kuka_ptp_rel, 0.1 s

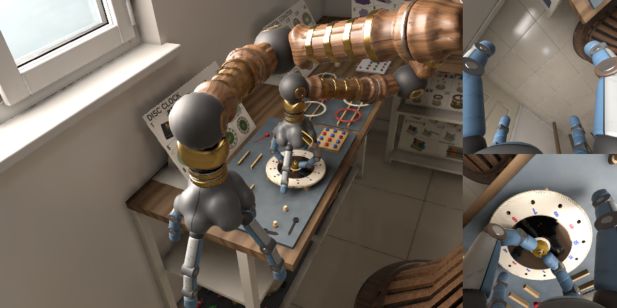R joints 36 25 -79 105 27 -108 46, 536 -19 42, 0 0 -100, 100 9 0, 21, tips 0 -20 162, 121 0 176, 0 20 162, -116 0 177. L joints -18 74 88 124 -77 -101 -14, 445 550 291, 0 0 -100, 0 -100 0, 195, tips 0 110 179, 110 0 179, 0 -110 179, -110 0 179. Torso joints 435. Camera 141 939 867, 45 -67 -59, -87 -48 -11

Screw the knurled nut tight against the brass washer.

R: PTP_REL {A1 -1.12, A2 -1.91, A3 2.74, A4 0.23, A5 -2.12, A6 -0.65, A7 9.51}
R: GRIP(6.2)
